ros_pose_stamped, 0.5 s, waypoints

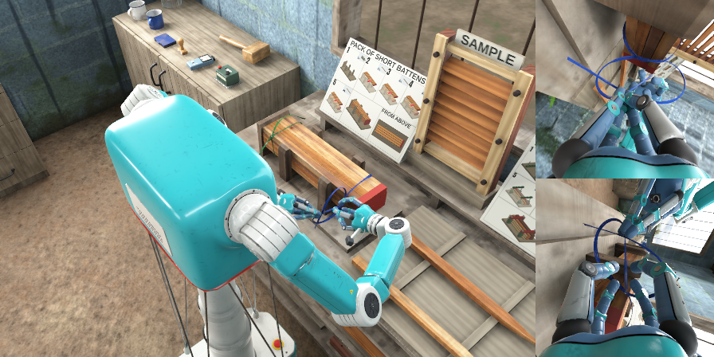R 407 -122 954, -9 95 -30, 57 29 77, 26, tips 0 -20 123, 20 0 123, 0 19 123, -20 0 123. L 347 -72 937, 70 -63 -34, 72 59 38, 0, tips 0 3 124, 7 0 128, 0 -5 127, -7 0 128. Base. Camera -320 -792 2093, 40 58 -71, 79 -62 -6
right_pose: {position: {x: 0.4069, y: -0.1224, z: 0.9541}, orientation: {x: -0.218, y: -0.775, z: -0.554, w: 0.212}}
right_gripper: {position: 0.0257}
right_thumb: {thumb_x: 0.0000, thumb_y: -0.0196, thumb_z: 0.1230}
right_index: {index_x: 0.0196, index_y: 0.0000, index_z: 0.1229}
right_middle: {middle_x: 0.0000, middle_y: 0.0195, middle_z: 0.1231}
right_ring: {ring_x: -0.0202, ring_y: 0.0000, ring_z: 0.1227}
left_pose: {position: {x: 0.3473, y: -0.0725, z: 0.9371}, orientation: {x: 0.445, y: 0.687, z: -0.094, w: 0.567}}
left_gripper: {position: 0.0000}
left_thumb: {thumb_x: 0.0000, thumb_y: 0.0026, thumb_z: 0.1243}
left_index: {index_x: 0.0069, index_y: 0.0000, index_z: 0.1279}
left_middle: {middle_x: 0.0000, middle_y: -0.0045, middle_z: 0.1271}
left_ring: {ring_x: -0.0067, ring_y: 0.0000, ring_z: 0.1280}
base: {forward: 0.0000, left: 0.0000, turn_left: 0.000}

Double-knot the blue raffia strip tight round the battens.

right_pose: {position: {x: 0.4044, y: -0.1024, z: 0.9481}, orientation: {x: -0.218, y: -0.775, z: -0.554, w: 0.212}}
right_gripper: {position: 0.0263}
right_thumb: {thumb_x: 0.0000, thumb_y: -0.0199, thumb_z: 0.1227}
right_index: {index_x: 0.0200, index_y: 0.0000, index_z: 0.1228}
right_middle: {middle_x: 0.0000, middle_y: 0.0196, middle_z: 0.1231}
right_ring: {ring_x: -0.0201, ring_y: 0.0000, ring_z: 0.1227}
left_pose: {position: {x: 0.3474, y: -0.0724, z: 0.9370}, orientation: {x: 0.445, y: 0.687, z: -0.094, w: 0.567}}
left_thumb: {thumb_x: 0.0000, thumb_y: -0.0141, thumb_z: 0.1135}
left_index: {index_x: -0.0247, index_y: 0.0000, index_z: 0.1092}
left_middle: {middle_x: 0.0000, middle_y: 0.0245, middle_z: 0.1089}
left_ring: {ring_x: 0.0236, ring_y: 0.0000, ring_z: 0.1098}
